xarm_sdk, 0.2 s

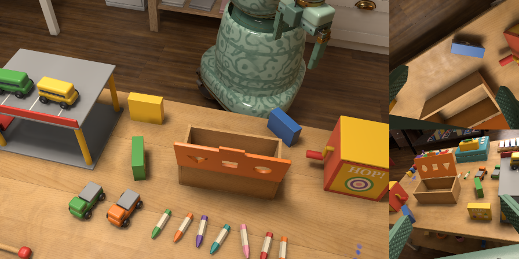R 495 50 363, 33 86 -39, 92 -39 -8, 110. L 332 451 268, 1 0 -100, 0 100 0, 110. Camera 883 902 780, -35 -54 -77, -85 52 2
right.set_servo_cartesian([495.4, 49.6, 362.6, -168.1, -66.7, 56.2])
right.set_gripper_position(850)
left.set_servo_cartesian([331.9, 451.0, 268.3, 179.9, 0.4, 180.0])
left.set_gripper_position(850)

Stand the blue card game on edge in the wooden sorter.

right.set_servo_cartesian([496.8, 50.0, 371.2, -167.2, -66.4, 55.3])
left.set_servo_cartesian([333.4, 450.3, 277.8, 180.0, -0.1, 180.0])
